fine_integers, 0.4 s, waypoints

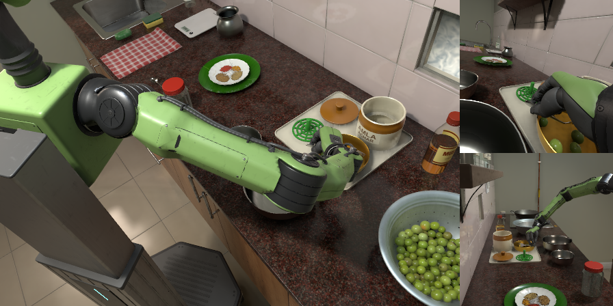R 391 -479 56, 29 41 -87, 95 2 33, 0, tips 15 41 125, 24 54 126, 7 54 124, -10 40 60. Base. Camera -322 -577 894, 57 31 -76, 32 -94 -15
39140,-47897,5575,-20040,-21964,-7928,0,1520,4098,12486,2388,5406,12605,671,5356,12445,-999,4036,5992,0,0,0

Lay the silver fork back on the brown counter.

38726,-48152,7254,-19031,-21953,-8025,4,1720,6013,11680,2188,4306,12205,571,4756,12145,-999,4136,5692,3,0,-2
